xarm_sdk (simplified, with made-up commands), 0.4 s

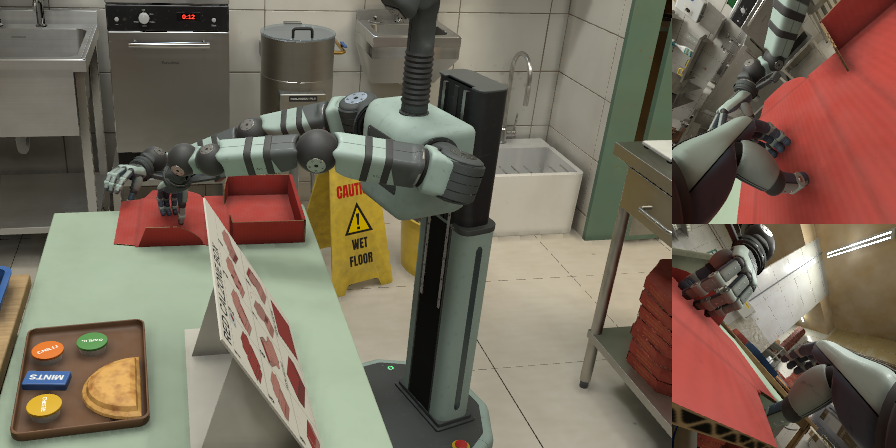R 663 -306 879, 53 61 -59, 38 45 81, 70, tips 12 -2 104, 18 80 106, 3 80 105, -10 81 102. L 564 -178 875, 0 0 -100, -7 100 0, 40, tips 13 -12 104, 18 -65 105, 4 -65 105, -11 -66 102. Base. Camera 998 1441 1674, -42 -79 -44, -89 45 5
right.set_servo_cartesian([662.6, -306.4, 878.8, 125.9, 0.5, 139.2])
right.set_gripper_position(734)
right.move_thumb(12.2, -1.8, 104.1)
right.move_index(18.0, 80.4, 105.5)
right.move_middle(3.3, 80.4, 105.2)
right.move_ring(-10.5, 80.8, 102.1)
left.set_servo_cartesian([564.1, -177.9, 874.6, 179.8, 0.1, -175.8])
left.set_gripper_position(423)
left.move_thumb(12.5, -12.2, 104.4)
left.move_index(17.9, -64.5, 104.8)
left.move_middle(3.5, -65.2, 104.8)
left.move_ring(-10.6, -66.1, 102.4)
base.move(0.0, 0.0, 0.0)

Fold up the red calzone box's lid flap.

right.set_servo_cartesian([667.8, -296.2, 892.8, 125.9, 0.4, 139.2])
right.set_gripper_position(732)
right.move_thumb(12.3, -1.8, 104.2)
right.move_index(18.0, 80.5, 105.5)
right.move_middle(3.3, 80.6, 105.2)
right.move_ring(-10.4, 81.0, 102.0)
left.set_servo_cartesian([562.7, -177.0, 858.9, 179.1, -0.5, -175.9])
left.set_gripper_position(424)
left.move_thumb(12.6, -14.2, 104.4)
left.move_index(17.9, -67.5, 105.8)
left.move_middle(3.4, -65.4, 105.3)
left.move_ring(-10.5, -66.3, 102.4)
base.move(0.2, 0.0, 0.0)
